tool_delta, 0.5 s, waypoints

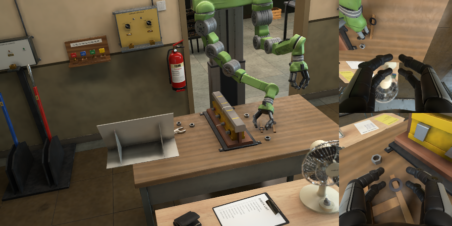R 441 1064 1643, -41 62 -67, -86 0 52, 47, tips 18 -32 147, 18 31 147, -18 32 146, -18 -32 146. L 660 837 1668, 3 97 -26, 99 1 16, 11, tips 18 14 147, 18 -14 147, -18 -14 146, -18 14 147. Base. Camera 1099, -6 48 87, 99 12 0

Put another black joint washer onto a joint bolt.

R496501502500500500501t500500500i500501500m500500500r500500500 L500500500500500500499t500500500i500500500m500500500r500500500 B500500500
